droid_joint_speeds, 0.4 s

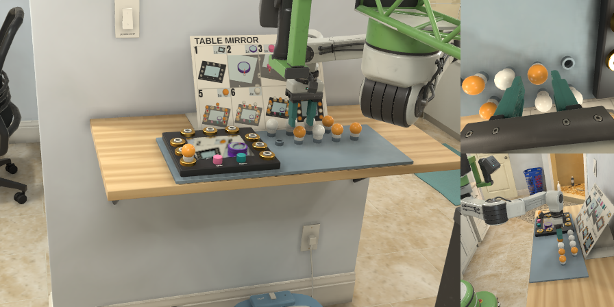R joints 52 95 -100 113 91 -79 60, 835 -37 79, 0 0 -100, 0 100 0, 44. Torso joints 398. Base. Camera -710 668 730, 87 -28 -41, -28 -96 5

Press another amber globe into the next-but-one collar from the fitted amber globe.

[-0.02, -0.12, -0.11, -0.02, -0.16, 0.06, 0.02, 0.95, 0.000, 0.000, 0.000, 0.000]
